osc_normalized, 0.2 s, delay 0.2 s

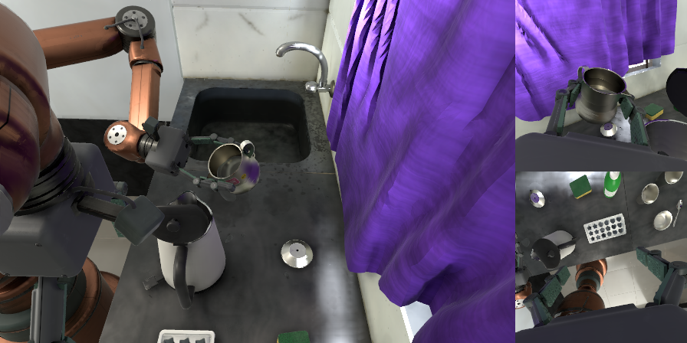R 575 -318 406, 0 0 -100, 0 -100 0, 138. L 686 9 281, 94 -34 5, -28 -85 -44, 75. Camera 735 -478 766, 1 70 -71, 100 1 2

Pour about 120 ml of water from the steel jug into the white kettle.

[0.000, 0.000, 0.000, 0.000, 0.000, 0.000, -1.00, -0.039, -0.021, 0.000, 0.026, -0.025, 0.007, 0.05]
